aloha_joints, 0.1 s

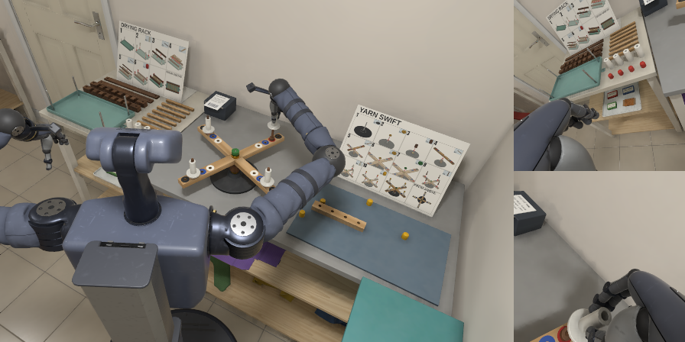R joints 102 49 -89 79 69 -72 46, 681 -328 218, 4 1 -100, 97 -23 3, 14, tips 15 32 124, 24 61 125, 6 61 125, -10 43 56, -22 42 51. L joints 80 98 -49 132 90 -82 37, 380 372 242, 0 0 -100, -100 0 0, 96, tips 15 12 123, 21 -106 124, 4 -106 125, -13 -107 122, -28 -104 102. Torso joints 618. Base. Camera -444 -218 1009, 72 -4 -69, 1 -100 7
[1.401, 1.706, -0.857, 2.308, 1.578, -1.433, 0.640, 1.00, 0.015, 0.012, 0.123, 0.021, -0.106, 0.124, 0.004, -0.106, 0.125, -0.013, -0.107, 0.122, -0.028, -0.104, 0.102, 1.778, 0.851, -1.552, 1.377, 1.211, -1.262, 0.801, 0.14, 0.015, 0.032, 0.124, 0.024, 0.061, 0.125, 0.006, 0.061, 0.125, -0.010, 0.043, 0.056, -0.022, 0.042, 0.051, 0.618, 0.000, 0.000, 0.000]

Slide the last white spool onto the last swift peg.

[1.401, 1.706, -0.857, 2.308, 1.578, -1.433, 0.639, 1.00, 0.015, 0.012, 0.123, 0.021, -0.106, 0.124, 0.004, -0.106, 0.125, -0.013, -0.107, 0.122, -0.028, -0.104, 0.102, 1.775, 0.852, -1.552, 1.379, 1.208, -1.259, 0.804, 0.00, 0.017, 0.048, 0.119, 0.022, 0.054, 0.123, 0.006, 0.054, 0.122, -0.010, 0.042, 0.056, -0.021, 0.042, 0.051, 0.618, 0.000, 0.000, 0.000]
